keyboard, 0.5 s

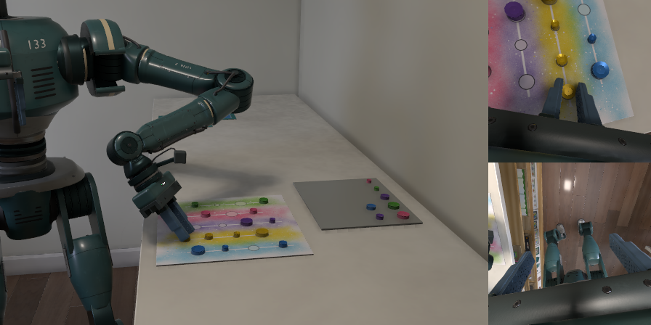R -447 229 880, 0 100 0, -90 0 -44, 110. L -122 488 980, 57 81 -14, -25 0 -97, 20. Base. Camera 510, 0 33 95, 100 0 0

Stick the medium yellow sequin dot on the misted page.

L> r1 z15
